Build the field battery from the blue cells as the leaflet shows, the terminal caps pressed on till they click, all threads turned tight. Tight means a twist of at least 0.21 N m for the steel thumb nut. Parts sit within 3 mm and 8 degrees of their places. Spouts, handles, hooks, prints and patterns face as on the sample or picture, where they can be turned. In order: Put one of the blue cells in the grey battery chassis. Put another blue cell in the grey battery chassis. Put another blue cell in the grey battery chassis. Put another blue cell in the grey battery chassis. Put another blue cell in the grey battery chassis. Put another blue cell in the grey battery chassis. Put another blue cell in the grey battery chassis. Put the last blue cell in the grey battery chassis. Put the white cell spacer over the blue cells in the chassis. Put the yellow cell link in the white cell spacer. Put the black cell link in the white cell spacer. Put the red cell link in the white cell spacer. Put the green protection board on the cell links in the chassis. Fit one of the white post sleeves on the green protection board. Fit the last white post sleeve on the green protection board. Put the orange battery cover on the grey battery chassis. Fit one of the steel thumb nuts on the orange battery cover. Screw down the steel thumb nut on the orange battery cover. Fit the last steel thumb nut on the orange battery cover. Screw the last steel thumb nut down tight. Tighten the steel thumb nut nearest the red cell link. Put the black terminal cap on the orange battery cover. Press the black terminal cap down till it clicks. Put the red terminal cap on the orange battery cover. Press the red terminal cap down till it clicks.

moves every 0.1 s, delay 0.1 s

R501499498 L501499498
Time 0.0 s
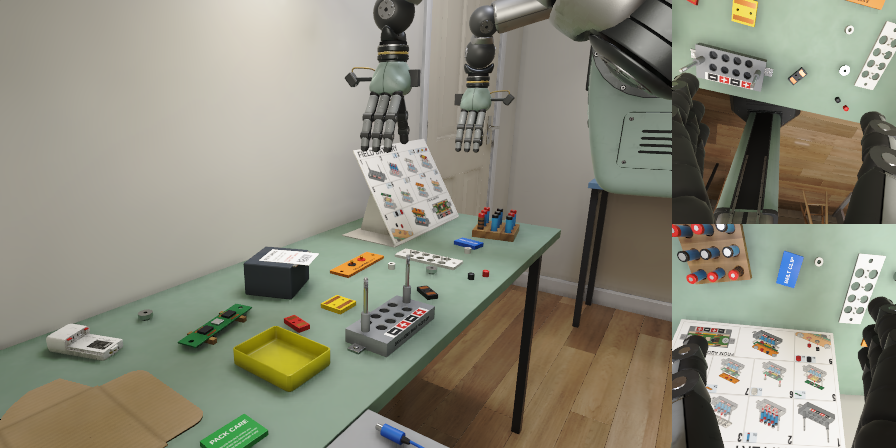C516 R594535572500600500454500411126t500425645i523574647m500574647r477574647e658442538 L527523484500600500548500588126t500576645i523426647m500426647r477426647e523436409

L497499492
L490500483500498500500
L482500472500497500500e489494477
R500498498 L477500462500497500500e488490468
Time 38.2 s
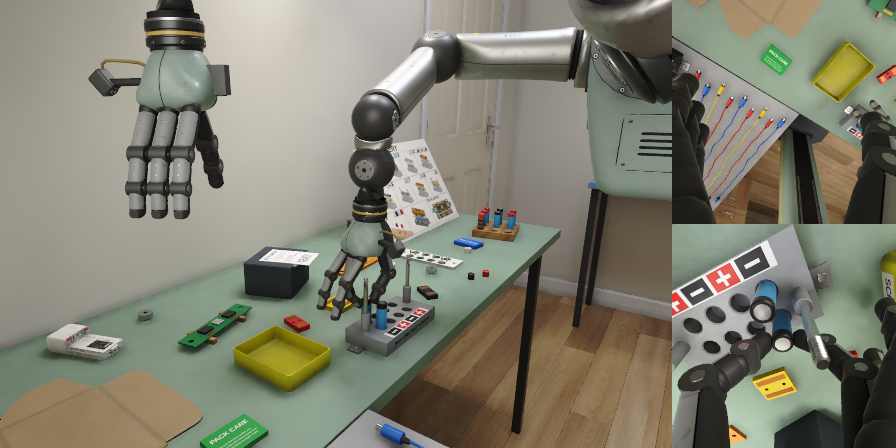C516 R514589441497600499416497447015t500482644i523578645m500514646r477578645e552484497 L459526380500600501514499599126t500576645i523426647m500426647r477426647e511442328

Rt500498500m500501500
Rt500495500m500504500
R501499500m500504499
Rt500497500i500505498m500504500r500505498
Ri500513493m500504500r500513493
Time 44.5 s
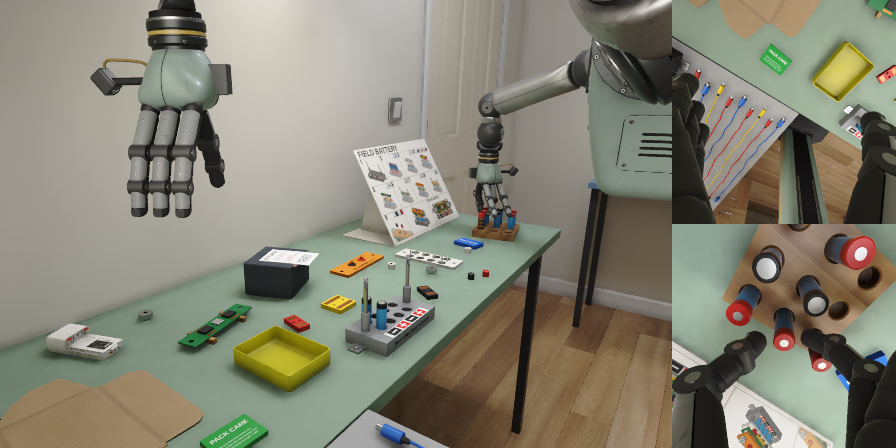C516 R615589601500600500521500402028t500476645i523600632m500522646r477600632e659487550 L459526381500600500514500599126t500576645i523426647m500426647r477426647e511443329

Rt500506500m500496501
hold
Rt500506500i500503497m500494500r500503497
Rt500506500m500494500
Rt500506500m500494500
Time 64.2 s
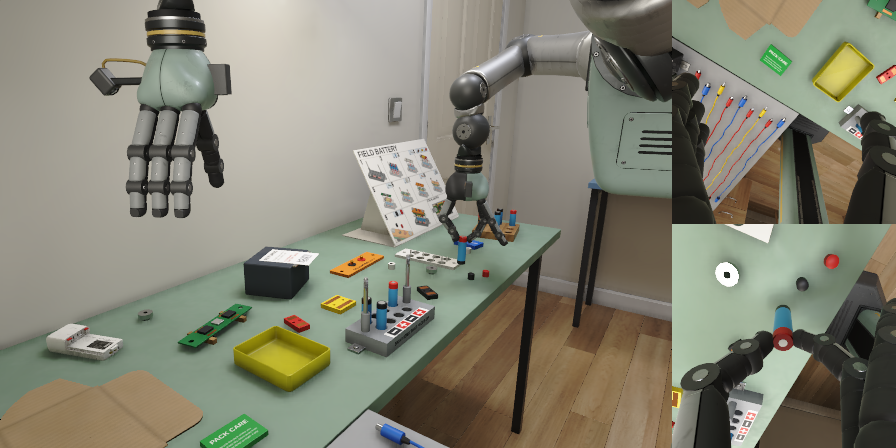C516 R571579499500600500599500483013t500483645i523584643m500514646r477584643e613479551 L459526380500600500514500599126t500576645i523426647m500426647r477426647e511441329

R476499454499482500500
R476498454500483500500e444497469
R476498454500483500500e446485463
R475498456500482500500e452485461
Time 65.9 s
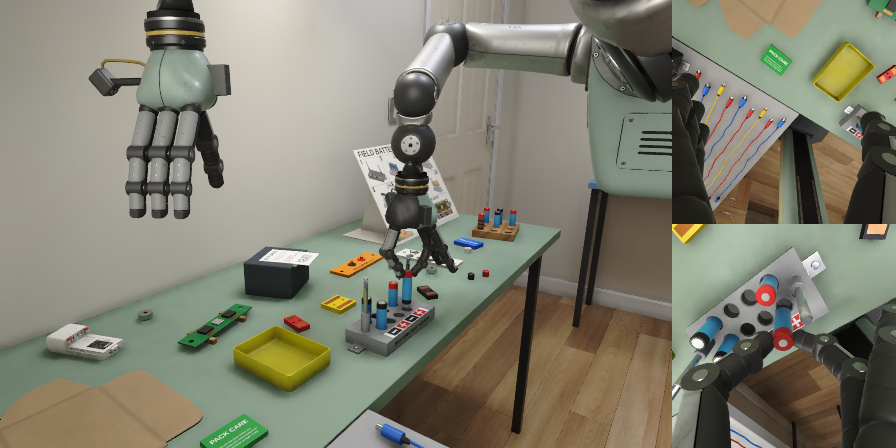C516 R534580454500600500592500538013t500483645i523584643m500514646r477584643e561476514 L459526380500600501514499599126t500576645i523426647m500426647r477426647e511442329

hold
hold
hold
hold
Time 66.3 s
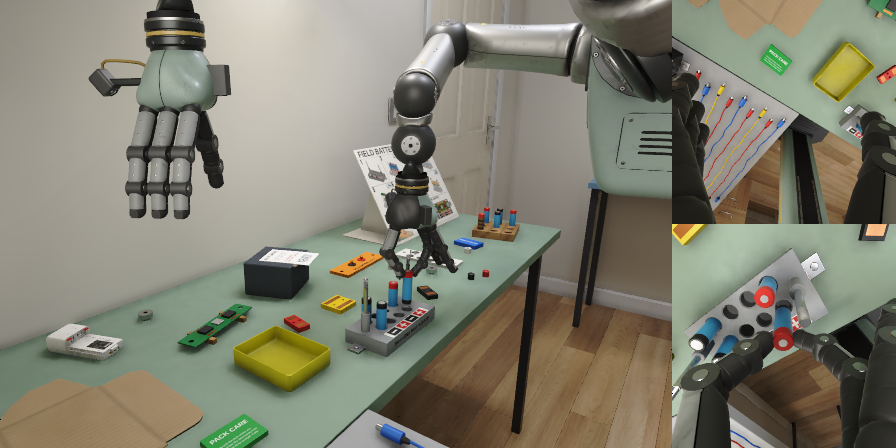C516 R534581454500600500592500538013t500483645i523584643m500514646r477584643e561476514 L459526380500600501514499599126t500576645i523426647m500426647r477426647e511442329

R502501500
R502504500
R502505501
R502505501
R501505500
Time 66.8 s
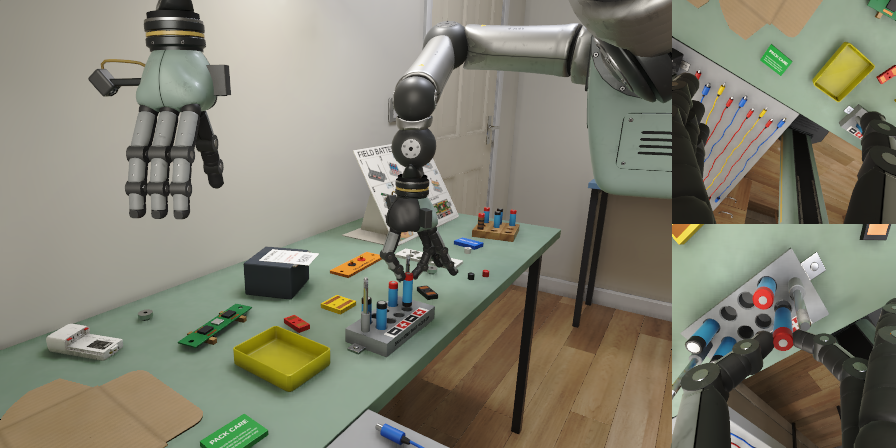C516 R535582454500600500592500538013t500483645i523584643m500514646r477584643e561477514 L459526380500600501514499599126t500576645i523426647m500426647r477426647e511442329

R501505500
R502505500
R502504500
R501504501
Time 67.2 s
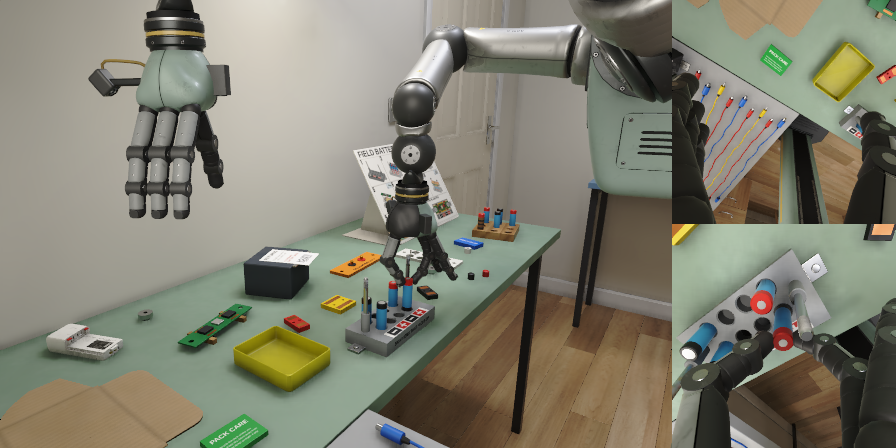C516 R535585454500600500592500538013t500483645i523584643m500514646r477584643e560479514 L459526380500600501514499599126t500576645i523426647m500426647r477426647e511442329

R501505501
R502505500
R502505500
R501505500
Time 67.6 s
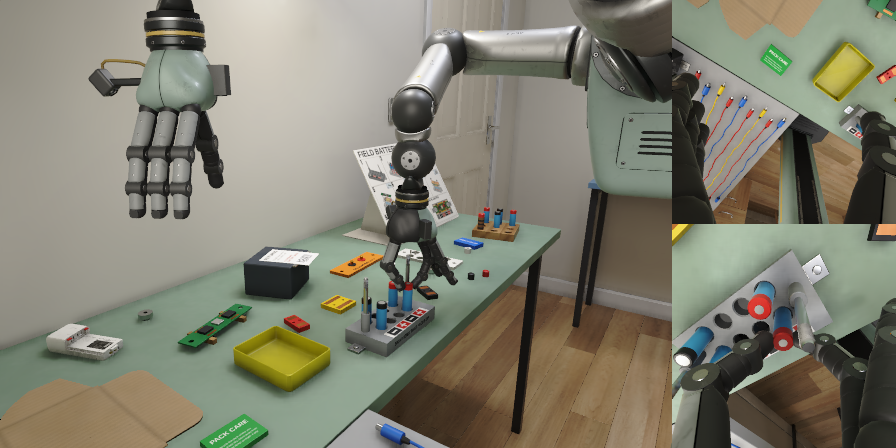C516 R535587454500600500592500538013t500483645i523584643m500514646r477584643e560481514 L459526380500600501514499599126t500576645i523426647m500426647r477426647e511442329

R501504500
hold
R501499501
hold
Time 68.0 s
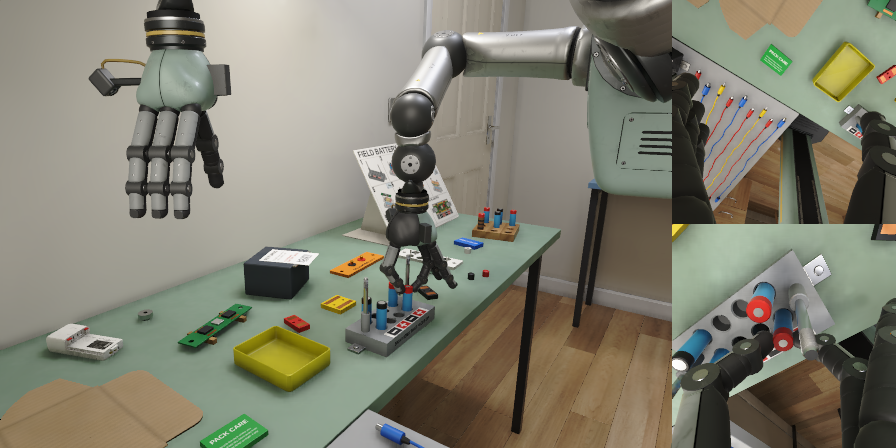C516 R535589454500600500592500538013t500483644i523584643m500514646r477584643e560482514 L459526380500600501514499599126t500576645i523426647m500426647r477426647e511442329

hold
hold
R502499500
hold
Rt500508497i500503498m500489496r500503498
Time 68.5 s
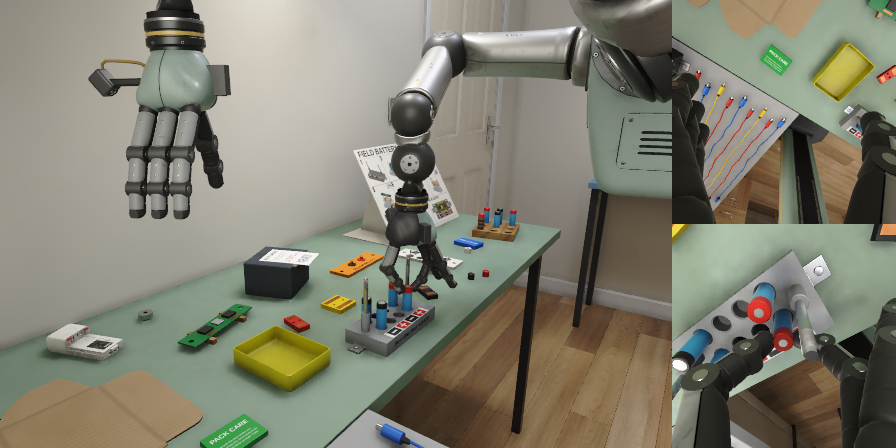C516 R535588454500600500592500538013t500483644i523584643m500514646r477584643e560482514 L459526380500600501514499599126t500576645i523426647m500426647r477426647e511442329

Rt500501500i500501500m500498500r500501500
Rt500499500m500501500
hold
Rt500499499m500500499
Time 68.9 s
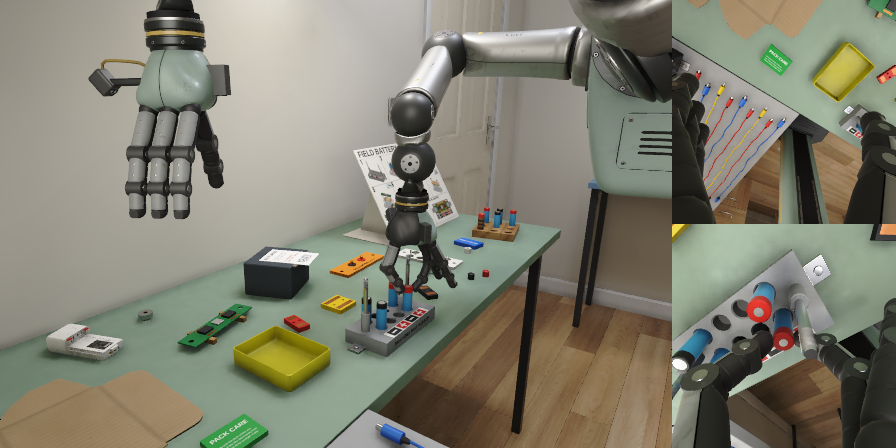C516 R535588454500600500592500538016t500482645i523584643m500516647r477584643e560482514 L459526380500600501514499599126t500576645i523426647m500426647r477426647e511442329

Rt500499500i500499501m500500499r500499501
Rt500495500i500503498m500505500r500503498
Rt500493500i500510494m500508500r500510494
Ri500511492m500507500r500511492
Rt500497500i500509494m500503500r500509494
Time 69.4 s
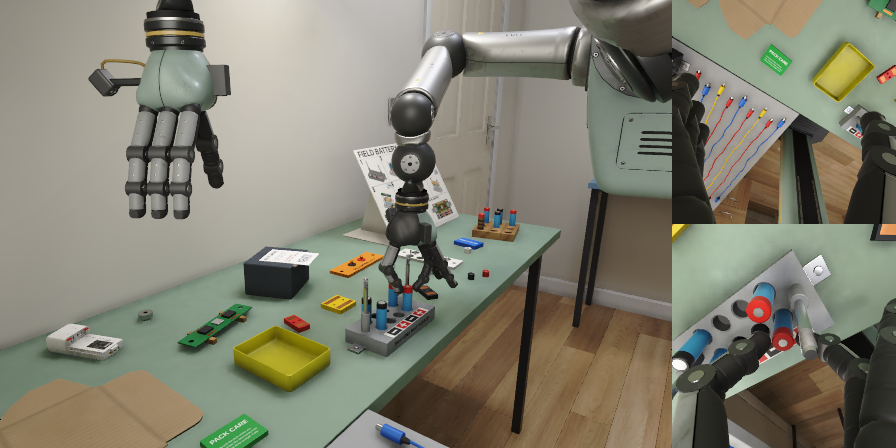C516 R535588454500600500592500538023t500478645i523585642m500519646r477585642e560482514 L459526380500600501514499599126t500576645i523426647m500426647r477426647e511442329

R501496500i500511491r500511491
R502487501t500501500
R502475502
R503463503i500506495r500506495
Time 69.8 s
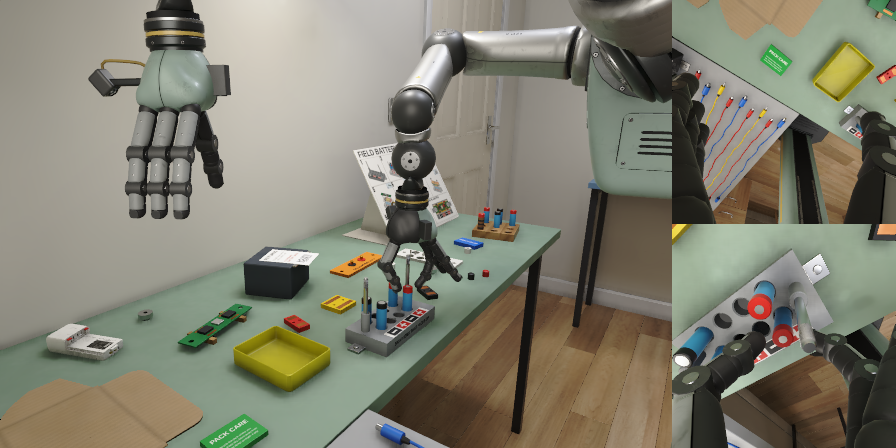C516 R535586454500600500592500538029t500475645i523595636m500522646r477595636e560480514 L459526380500600501514499599126t500576645i523426647m500426647r477426647e511442329

R505455508i500506495r500506495e511460505
R510453516500501500500i500506495r500506495e519454511
R515458526500502499500e527465522
R521471536i500503497r500503497e534480532
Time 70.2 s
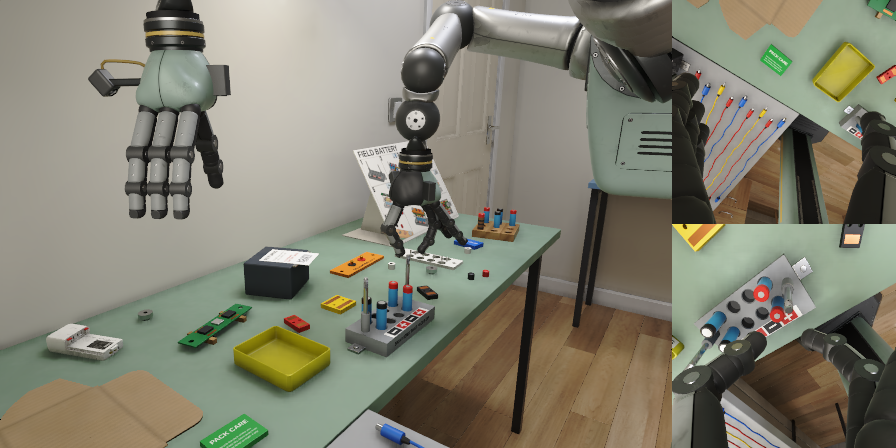C516 R537568458500600500593500538029t500476645i523599632m500522646r477599632e566465518 L459526380500600501514499599126t500576645i523426647m500426647r477426647e511442329

R524484544500501500500i500502498r500502498
R526496548500502500500
R526504548i500503497r500503497
R526507547500501499500
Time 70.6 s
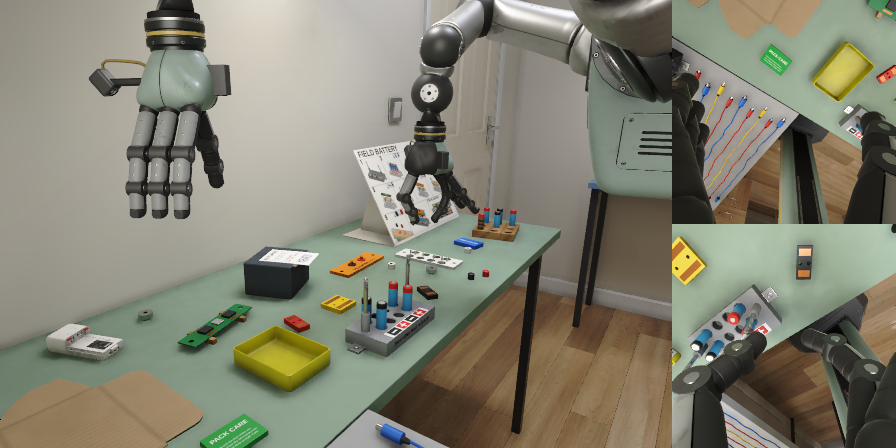C516 R546560476500600499594500535029t500476645i523600631m500522646r477600631e583460533 L459526380500600501514499599126t500576645i523426647m500426647r477426647e511442329

R526507546e544507527
R527507547501502500500e547508524
R526506547e549510521
R527506547500502500500e552511518
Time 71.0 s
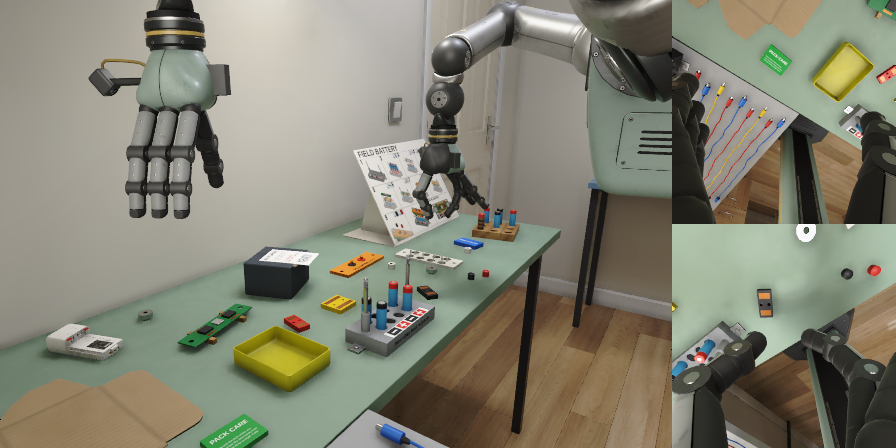C516 R558563496500600499594500533029t500476645i523601631m500522646r477601631e604463546 L459526380500600501514499599126t500576645i523426647m500426647r477426647e511442328

R526507547
R526507548501501500500
R526507547501501499500
R526506546501502499500
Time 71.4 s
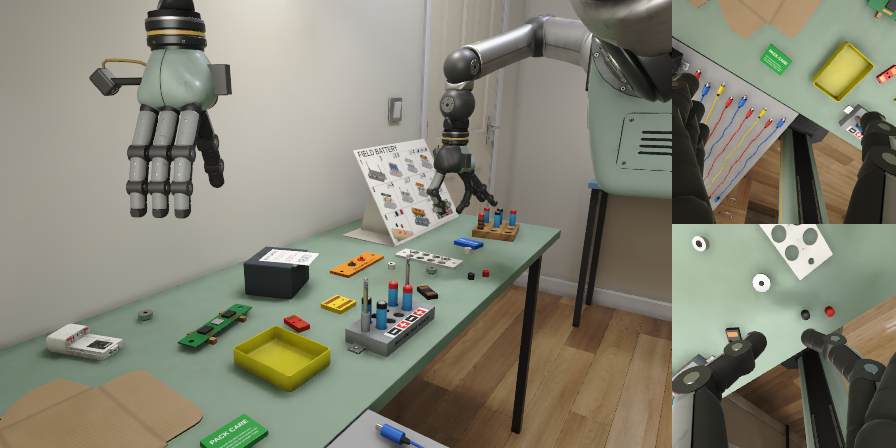C516 R569567517500600499595500532029t500476645i523601631m500522646r477601631e628469552 L459526380500600501514499599126t500576645i523426647m500426647r477426647e511442329

R526506546501502500500
R527507546
R527507547500501500500
R526506547500502500500
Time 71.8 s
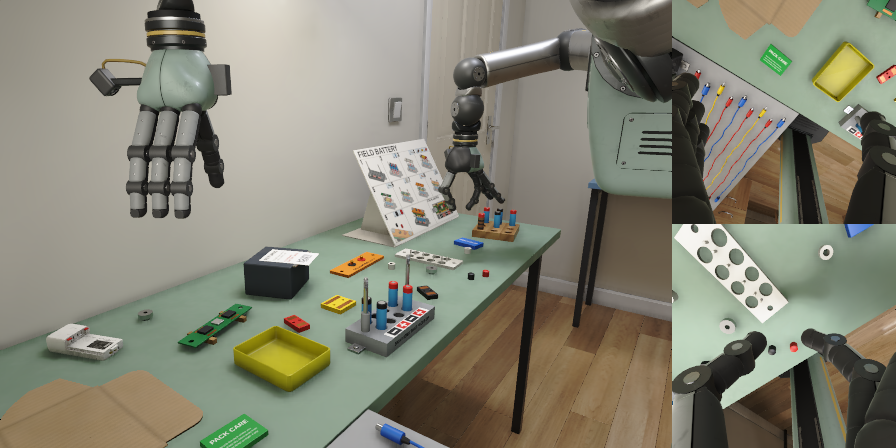C516 R580570538500600499596500529029t500476645i523601631m500522646r477601631e649478552 L459526380500600501514499599126t500576645i523426647m500426647r477426647e511442329

R525506546501502500500
R526506545
R526506546501501500500
R525506546501502500500
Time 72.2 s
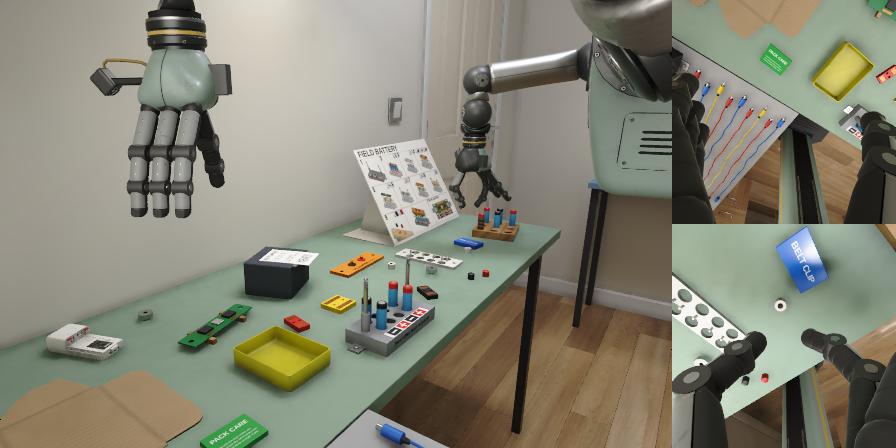C516 R592573559500600499596500527029t500476645i523601631m500522646r477601631e661484549 L459526381500600501514499599126t500576645i523426647m500426647r477426647e511442329

R525506546
R526506546501501499500
R526506546500502499500
R525506546500502500500
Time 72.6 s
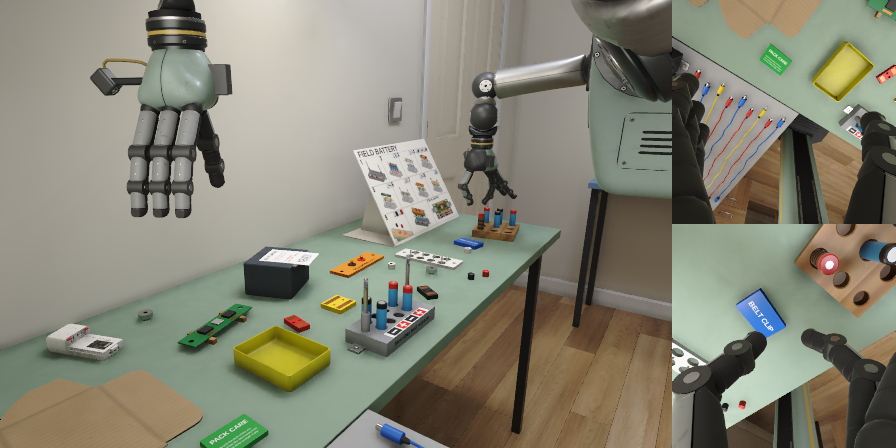C516 R603576580500600499597500525029t500476645i523601631m500522646r477601631e665486548 L459526381500600500514500599126t500576645i523426647m500426647r477426647e511442329

R524506545
R524506544501501500500
R522505540501502500500e482494505
R518503532
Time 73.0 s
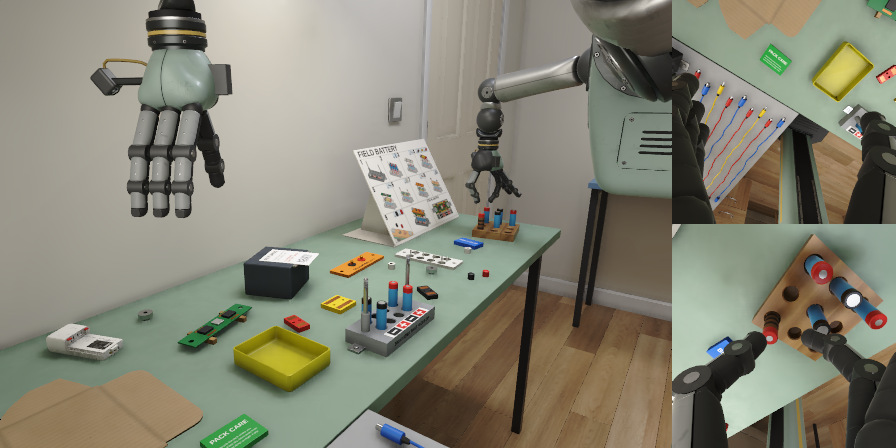C516 R613579598500600499597500523029t500476645i523601631m500522646r477601631e661486550 L459526381500600500514500599126t500576645i523426647m500426647r477426647e511442329

R512500522
R506500509
hold
hold
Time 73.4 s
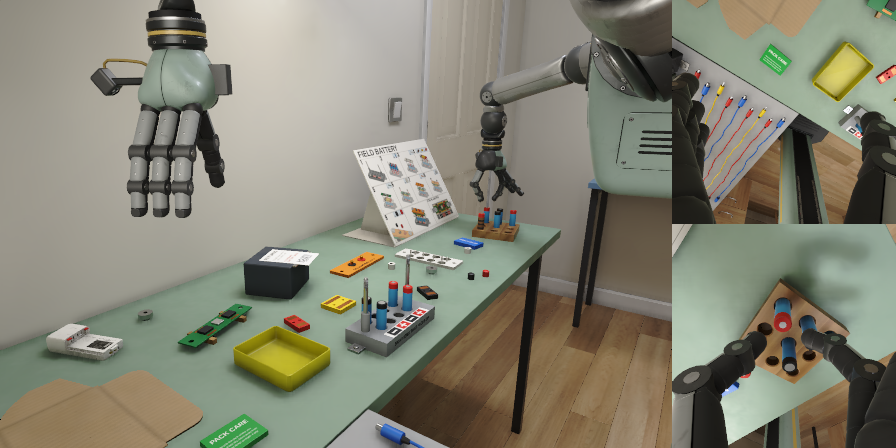C516 R620581611500600499598500522029t500476645i523601631m500522646r477601631e655484551 L459526381500600500514500599126t500576645i523426647m500426647r477426647e511442329

R500499498501500500500
hold
R500501498
R500507498
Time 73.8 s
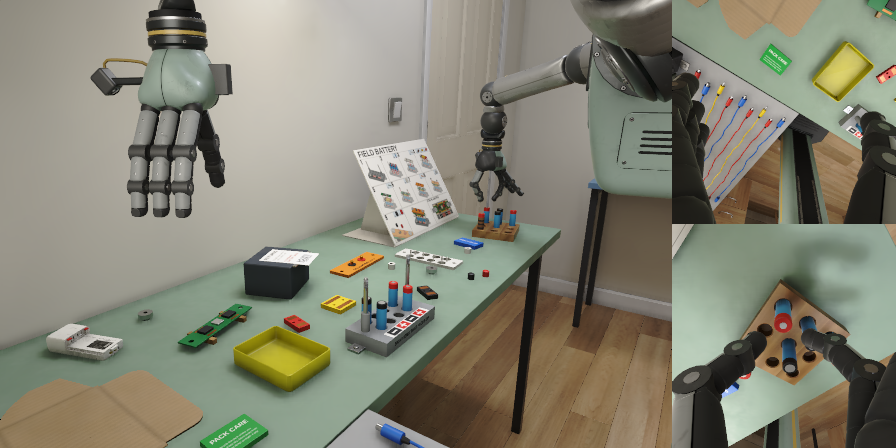C516 R620581611500600500598500522029t500476645i523601631m500522646r477601631e656484551 L459526381500600500514500599126t500576645i523426647m500426647r477426647e511442329

R500512498
R500514498501501500500
R500513498
R500509499
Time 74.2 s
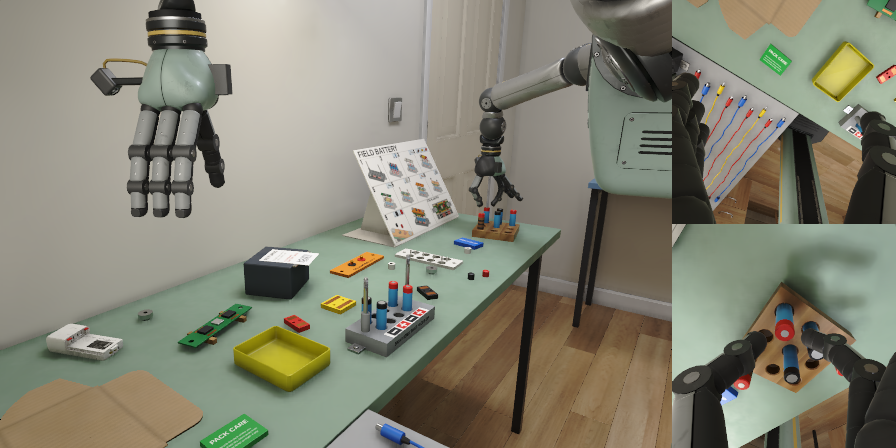C516 R619586610500600500598500521029t500476645i523601631m500522646r477601631e655485551 L459526381500600500514500599126t500576645i523426647m500426647r477426647e511442329

R500504499
hold
hold
R501499499
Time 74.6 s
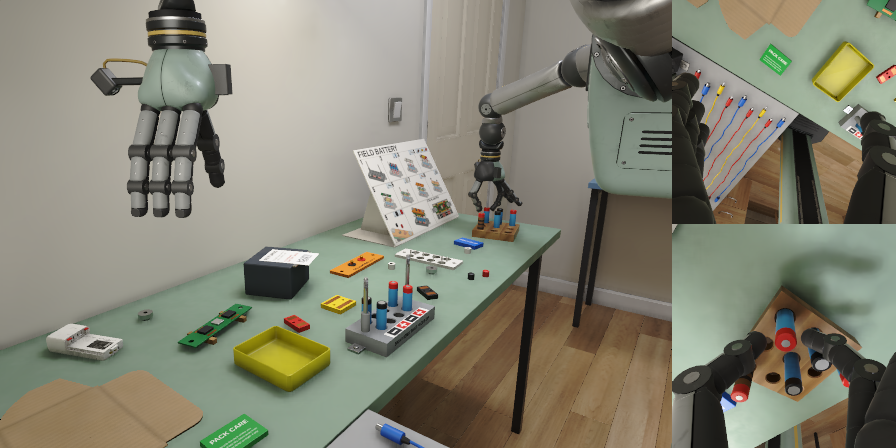C516 R619589610500600500598500521029t500476645i523601631m500522646r477601631e654486552 L459526381500600500514500599126t500576645i523426647m500426647r477426647e511442329

hold
Rt500502500i500502498m500498500r500502498
Rt500504500m500496500
Rt500504500m500496500
Rt500504500m500496500
Rt500504500m500496500
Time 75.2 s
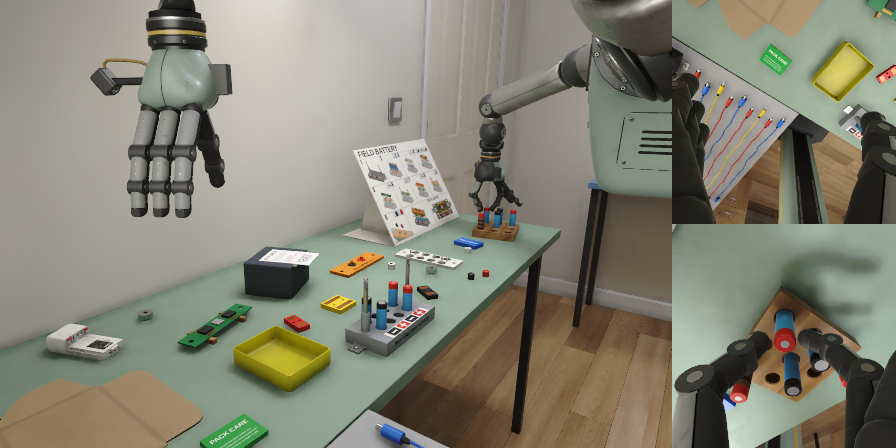C516 R619589610500600501598500521023t500479645i523600632m500519646r477600632e654486552 L459526381500600500514500599126t500576645i523426647m500426647r477426647e511442329

Rt500504500m500496500
Rt500504500m500496500
Rt500504500m500498500
Rt500503499m500495498
Rt500507497i500499500m500487495r500499500
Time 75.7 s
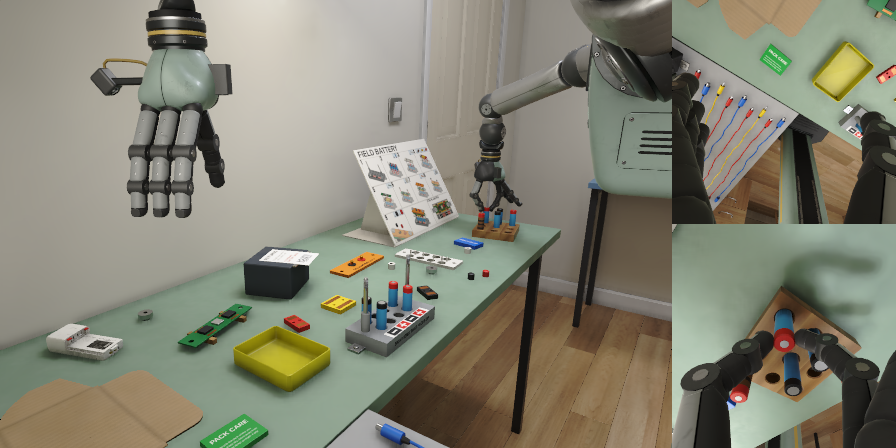C516 R619589610500600501598500521016t500483645i523600632m500516647r477600632e654486552 L459526381500600500514500599126t500576645i523426647m500426647r477426647e511442329

Rt500511495i500496503m500480491r500496503
Ri500494505r500494505
R500495498t500512496i500495504m500481492r500495504
R500487498i500497502r500497502
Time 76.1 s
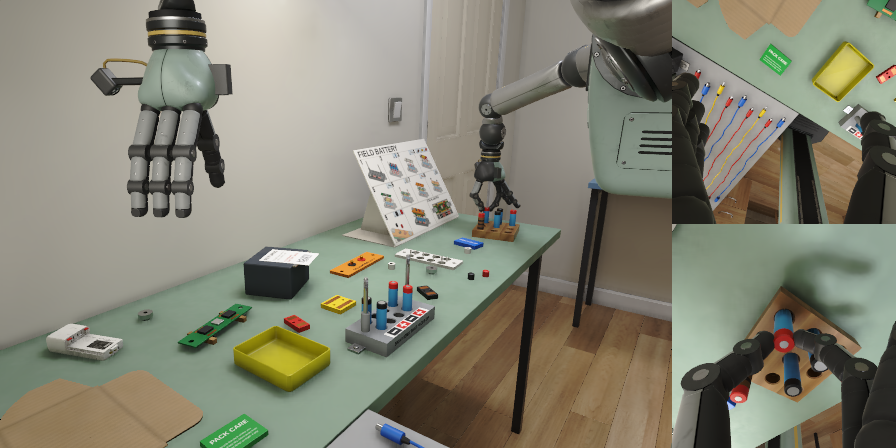C516 R620589610500600501598500521013t500484644i523593637m500514646r477593637e654486552 L459526381500600500514500599126t500576645i523426647m500426647r477426647e511442329

R497480496i500497502r500497502
R490475490500501500500
R480476482500502500500t500511495i500497502r500497502
R469482474500503500500
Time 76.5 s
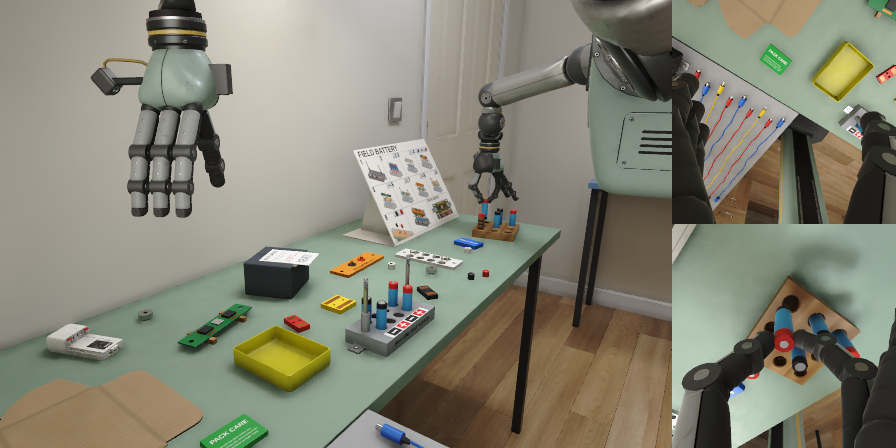C516 R616581608500600501598500520013t500484645i523590639m500514646r477590639e656485551 L459526381500600500514500599126t500576645i523426647m500426647r477426647e511442329

R463489468500504500500
R460493466500504500500
R460496466499504500500
R460496467499504500500
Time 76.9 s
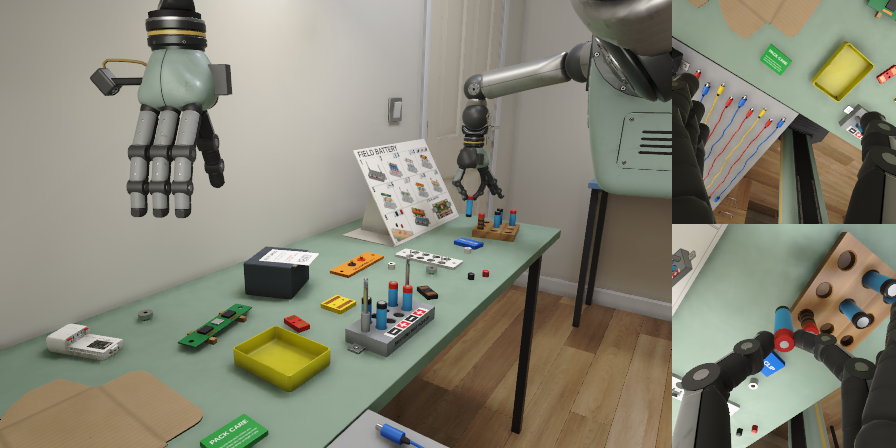C516 R602577596500600501599500515013t500484644i523588641m500514646r477588641e656484551 L459526381500600500514500599126t500576645i523426647m500426647r477426647e511442329

R460496466500504501500
R460496466500504501500
R460496466500504500500
R460497466500504500500
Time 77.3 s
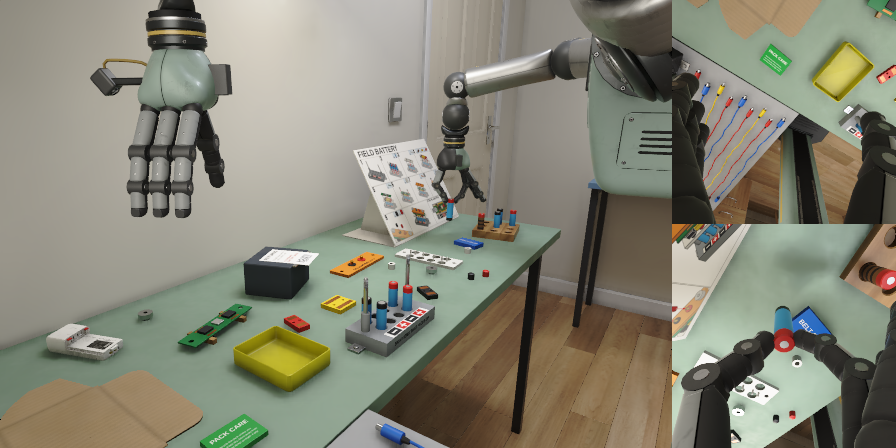C516 R581575580500600501600500508013t500484644i523587641m500514646r477587641e647482553 L459526381500600500514500599126t500576645i523426647m500426647r477426647e511442329

R460497466500503501500
R460496466499503501500
R462496465499504500500e463494499
R463496463500504500500e462491497
